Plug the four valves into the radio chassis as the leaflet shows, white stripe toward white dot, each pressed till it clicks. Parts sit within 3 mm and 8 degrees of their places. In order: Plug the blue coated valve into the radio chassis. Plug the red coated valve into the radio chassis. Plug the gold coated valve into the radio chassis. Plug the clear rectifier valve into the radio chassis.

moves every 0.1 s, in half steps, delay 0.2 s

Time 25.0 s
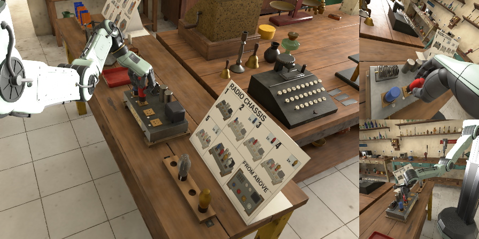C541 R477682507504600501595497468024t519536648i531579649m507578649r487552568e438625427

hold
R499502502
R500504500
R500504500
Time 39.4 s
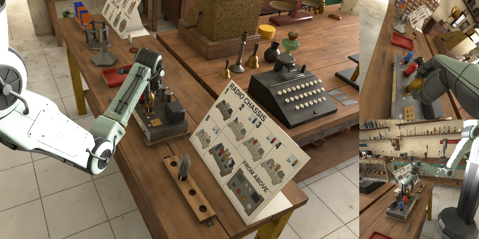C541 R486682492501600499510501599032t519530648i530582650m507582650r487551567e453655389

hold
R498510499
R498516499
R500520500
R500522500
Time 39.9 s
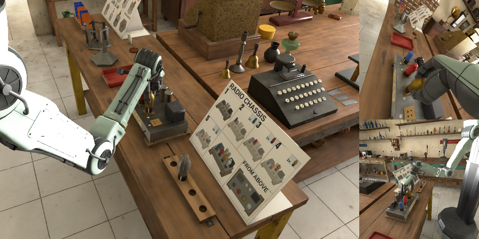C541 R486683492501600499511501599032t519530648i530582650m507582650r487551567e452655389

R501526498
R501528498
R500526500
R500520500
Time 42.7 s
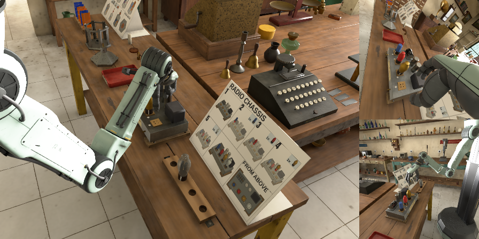C541 R500668462500600500527500596060t520517648i531596650m508596649r487548579e454661374

R553502392498518501500
R553504392498516501500
R550508396498516501500
R542530408498516501500
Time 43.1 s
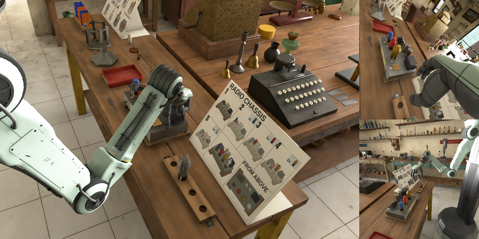C541 R511668439500600501539499592060t520516648i531596650m508596649r487548579e453664362

R533552426498512499500
R521558454496508499500
R509548482
R501528496
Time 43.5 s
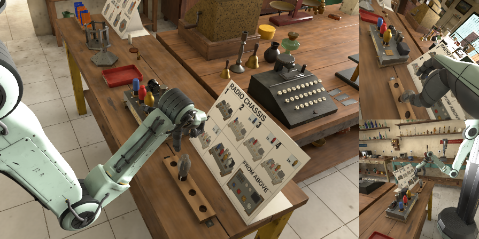C541 R519675421499600501548500588060t520516648i531596650m508596649r487548579e448666354

hold
R500502500
R501500498
hold
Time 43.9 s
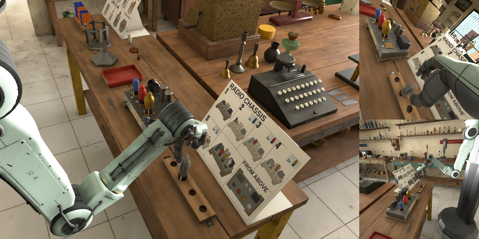C541 R520680420500600499549501587060t520516648i531596650m508596649r487548579e446667353

hold
hold
R502522501
R502544501502500501500
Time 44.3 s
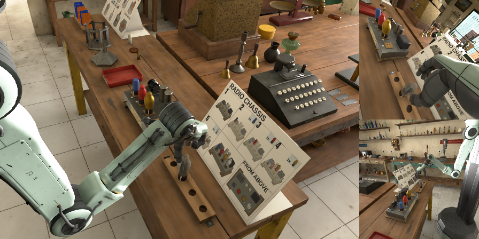C541 R520680419500600499549501587060t520516648i531596650m508596649r487548579e446667353

R502554501
R500556500
R498548499
R498534499
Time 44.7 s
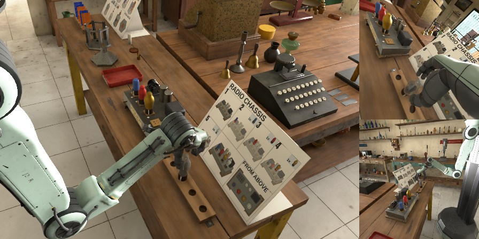C541 R521691420499600500549500587060t520516648i531596650m508596649r487548579e442667350

R500518500
hold
hold
Rt500502500i500498500m500499500
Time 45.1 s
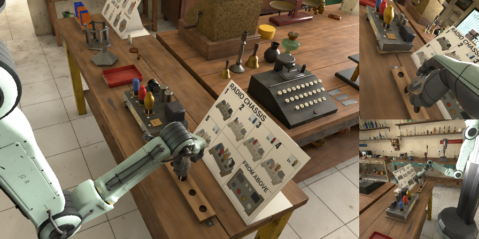C541 R520696420500600500549500587060t520516648i531596650m508596649r487548579e440668349

Rt500505500i500495500m500495500
Rt500509500i500492500m500492500
Rt500511500i500490500m500490500
Rt500510500i500489500m500489500
Rt500499500i500499500m499500500
Rt501509499i499496499m500498499r500500498
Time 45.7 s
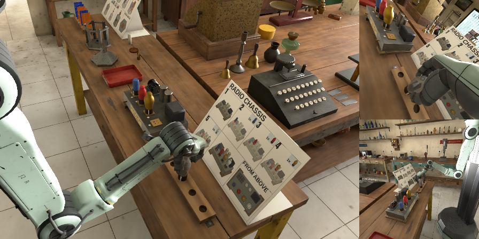C541 R520696420500600500549500587042t520525648i531587650m508587650r487548579e440668349

Rt502521495i499492498m500494497r500500496
Rt502526493i499489497m500489496
Rt502524494i499488497r500500496
Rt502525493i498484496m499486496r500500497
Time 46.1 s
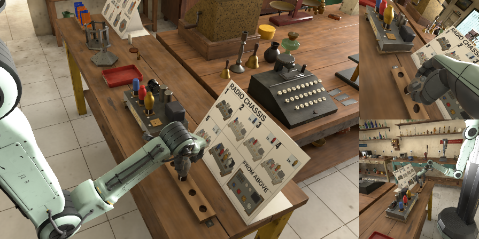C541 R520696420500600500549500587040t520527648i531587650m508586649r487548577e440668349

Ri498484497r500500497
Rr500501497
R500496500
R500480500t503526493r500501497
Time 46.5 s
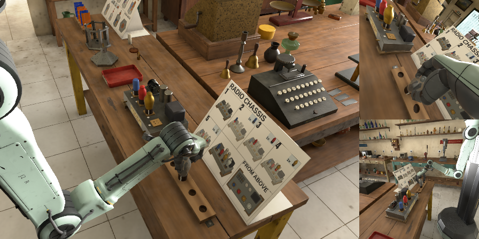C541 R520696420500600500549500587039t519528648i531586650m508585649r487548573e440668349

R500460500
R500440500r500501497
R500428500
R500432500500500500500
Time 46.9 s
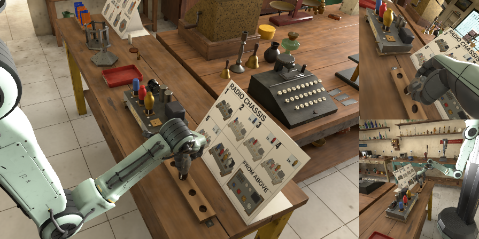C541 R520690420500600500549500587039t520527648i531586650m508585649r487550569e443667351

R500448500r500502499
R500472500
hold
hold
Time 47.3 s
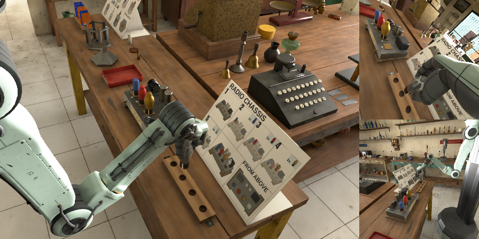C541 R520678420500600501549499587039t520527648i531586650m507585649r487551567e447667353

hold
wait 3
R490494520500506500500
R480492542500514500500
R472494563500520500500
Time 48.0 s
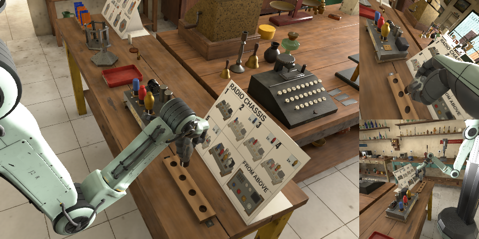C541 R520677419500600500549500587039t520527648i531586650m507585649r487552567e448666354

R463498579500524500500
R457500588500528500500
R456500591502530501500
R456500591502530501500
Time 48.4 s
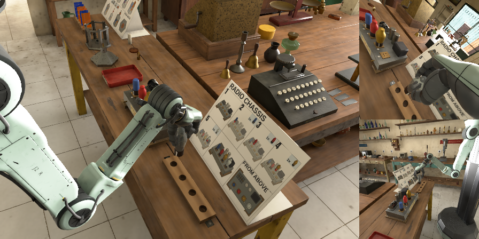C541 R513676435499600500563501577039t520527648i531585650m507585649r487552567e447666360

R455498593500528500500
R455500593500528500500
R458500592502530501500
R459500586502528501500
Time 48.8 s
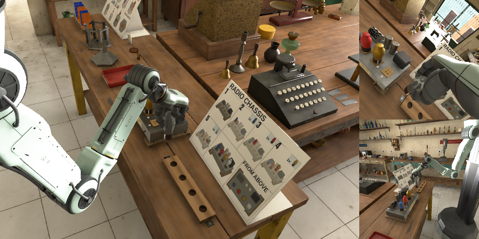C541 R503676456499600500579501561039t520527648i531585650m507585649r487552567e446663372

R462500575502524501500
R473506553500516500500
R485512531500508500500
R494510515502504501500m500488497
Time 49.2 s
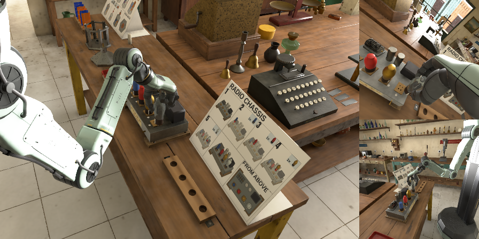C541 R495676474499600501590501543039t520527648i531585650m507585649r487552567e445659385

hold
hold
hold
hold
